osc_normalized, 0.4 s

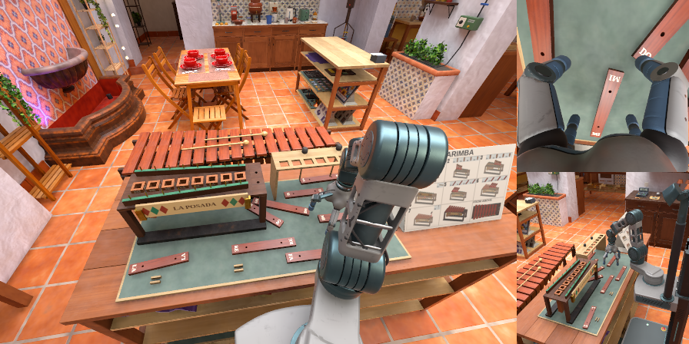R 453 -189 66, 0 0 -100, 84 -55 0, 143, tips 0 -81 158, 81 0 157, 0 81 158, -81 0 158. Base. Head -8 43. Camera 22 151 723, 73 -10 -68, -14 -99 0

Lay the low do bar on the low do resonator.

[0.135, 0.206, 0.000, -0.003, 0.001, 0.451, -0.33, 0.000, 0.102, 0.002, -0.100, 0.000, 0.003, 0.000, -0.094, 0.003, 0.098, 0.000, 0.002, 0.000, 0.000, 0.000, 0.000, 0.000]
